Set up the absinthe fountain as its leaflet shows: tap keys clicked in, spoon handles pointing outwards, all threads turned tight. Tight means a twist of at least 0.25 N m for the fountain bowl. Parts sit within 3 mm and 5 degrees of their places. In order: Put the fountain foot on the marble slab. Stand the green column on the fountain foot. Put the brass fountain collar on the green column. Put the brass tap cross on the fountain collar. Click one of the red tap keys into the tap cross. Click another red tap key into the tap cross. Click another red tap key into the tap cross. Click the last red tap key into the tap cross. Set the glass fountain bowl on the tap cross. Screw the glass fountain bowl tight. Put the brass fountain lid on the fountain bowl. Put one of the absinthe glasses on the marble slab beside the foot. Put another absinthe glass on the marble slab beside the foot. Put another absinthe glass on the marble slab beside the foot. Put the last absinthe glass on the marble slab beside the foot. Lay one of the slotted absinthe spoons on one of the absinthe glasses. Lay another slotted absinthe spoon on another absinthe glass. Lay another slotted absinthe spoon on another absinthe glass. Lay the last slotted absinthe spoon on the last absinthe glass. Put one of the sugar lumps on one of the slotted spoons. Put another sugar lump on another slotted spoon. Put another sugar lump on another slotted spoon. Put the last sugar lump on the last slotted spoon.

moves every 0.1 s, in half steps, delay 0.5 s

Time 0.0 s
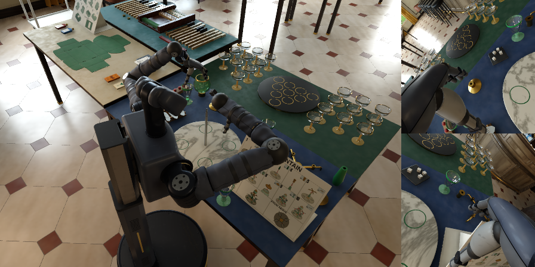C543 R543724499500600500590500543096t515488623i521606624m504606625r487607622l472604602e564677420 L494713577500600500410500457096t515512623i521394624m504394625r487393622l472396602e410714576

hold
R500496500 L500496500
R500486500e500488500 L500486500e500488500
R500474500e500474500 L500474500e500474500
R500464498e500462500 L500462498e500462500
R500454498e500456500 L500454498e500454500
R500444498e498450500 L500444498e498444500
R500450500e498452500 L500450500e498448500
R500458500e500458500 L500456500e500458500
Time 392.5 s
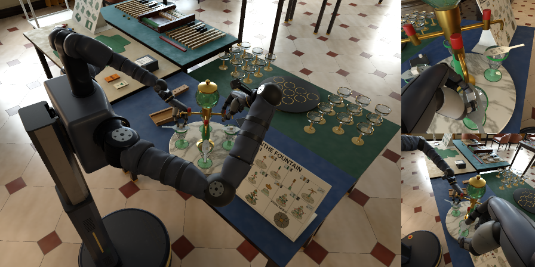C543 R522662449450587497495500600014t515526624i515568625m506543574r491541566l478539559e514665371 L477750530501586449400502500006t515469624i516440626m507455562r489457556l478458551e381680580

L498454522r500501504l501500503
L498458520l500500503
L499474512m499500502r500500502l500500502
L500490504m499500502
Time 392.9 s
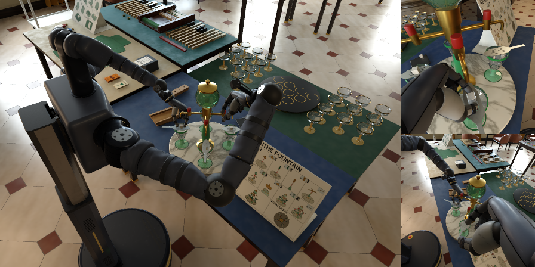C543 R522662449450587497495500600014t515526624i515568625m506543574r491541566l478539559e514665371 L477749531502586449400502499013t515473624i515434626m507456565r490458558l478459552e381680580

Lm500500502r500500502
Lm500500502r500500502l501500501
L498502502t500501500i500499499m500500502
L488510523500494500500
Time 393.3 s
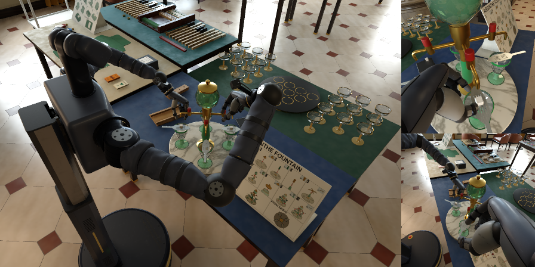C543 R521662449450587498495500600014t515526624i515568625m506543574r491541566l478539559e514665371 L477740535502586449400502499014t515474624i515432626m507457570r490459563l478460557e378676581

L479520549500488500500m500499502l500501501
L466532574500484500500
L458540591500480500500
L454542599500476500500e451504495
L456542599500476502500
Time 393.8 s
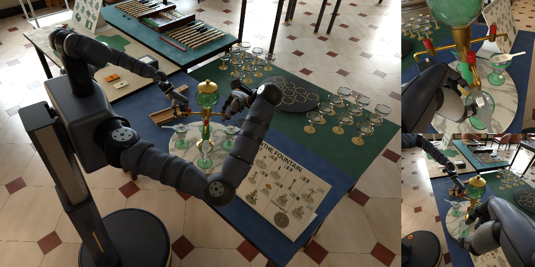C543 R522662449450587498495500600014t515526624i515568625m506543574r491541566l478539559e514665371 L476740536502586449400502499014t515474624i515432626m506457573r490460565l479460559e378676581

L456544599500476502500
L456544599500478502500
L456544599502478500500
L454544599502476500500
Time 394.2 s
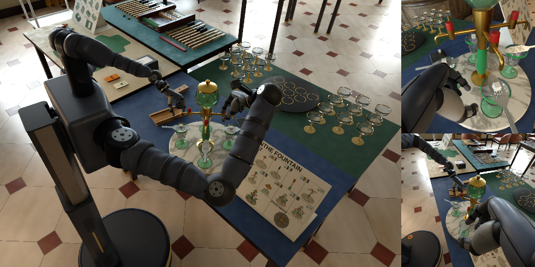C543 R522662449450587498495500600014t515526624i515568625m506543574r491541566l478539559e514665371 L470746550508586450401502488016t515475624i515431625m506456574r490460566l478461560e368678580

L454544599500476500500
L456542599500476500500
L456542597500476502500e501522494
L458542595500478502500e512524495
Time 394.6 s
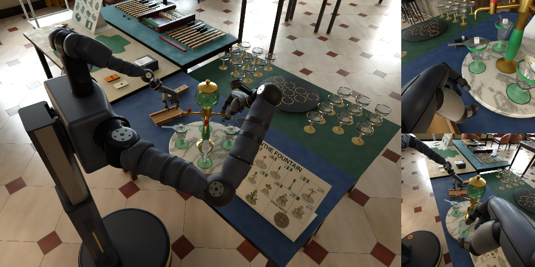C543 R522662449450587498495500600014t515526624i515568625m506543574r491541566l478539559e514665371 L461756572515586452404501471016t515475624i515431625m506456574r490460566l478461560e360680579

L464534580500482500500e513524495
L474526557500486500500
L485514532502492502500
hold
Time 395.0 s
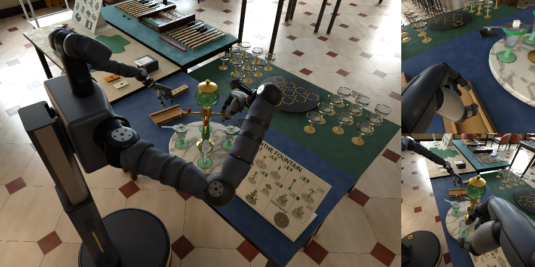C543 R521662449450587498495500600014t515526624i515568625m506543574r491541566l478539559e514665371 L452765594524586455411501454016t515475624i515431625m506456574r490460566l478461560e356685576

hold
hold
B501500499
B507500492
